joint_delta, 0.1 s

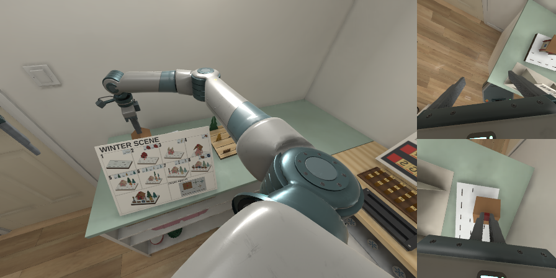R joints 90 30 -90 75 83 -87 -25, 755 -223 156, 11 -4 -99, 93 -35 12, 15. L joints 104 27 -90 80 101 -98 58, 684 161 308, 0 0 -100, 9 -100 0, 128. Torso joints 705. Base. Head -47 44. Camera 113 -60 633, 49 -53 -70, -73 -68 0

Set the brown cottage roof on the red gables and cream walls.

R498500500499499502499485 B500500500 E501500
